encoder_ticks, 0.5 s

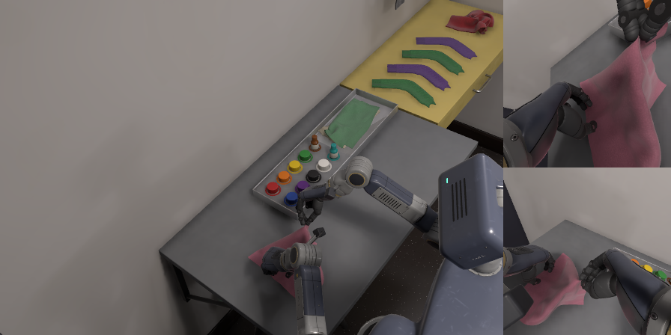R joints 34 35 -42 97 38 -80 21, 543 -121 934, -4 39 -92, 99 12 0, 0, tips 15 44 123, 23 54 125, 5 54 124, -10 43 56, -22 42 51. L joints 9 35 -55 85 2 -78 51, 539 11 833, 1 -5 -100, -100 -4 -1, 30, tips 15 -24 124, 24 -69 125, 6 -70 125, -10 -40 66, -21 -39 60. Torso joints 581. Base. Camera -89 630 2207, 52 -46 -72, -74 -66 -11
2432,2447,1571,3152,2483,1135,2282,0,15,44,123,23,54,125,5,54,124,-10,43,56,-22,42,51,2154,2443,1422,3011,2071,1164,2627,30,15,-24,124,24,-69,125,6,-70,125,-10,-40,66,-21,-39,60,581,0,0,2048

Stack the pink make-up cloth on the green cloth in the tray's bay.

2432,2446,1571,3152,2482,1136,2281,0,18,58,117,22,44,121,6,49,121,-10,43,56,-22,42,51,2190,2438,1396,2993,2111,1226,2559,34,15,-23,124,24,-71,126,6,-71,125,-10,-40,66,-21,-39,60,582,0,0,2048
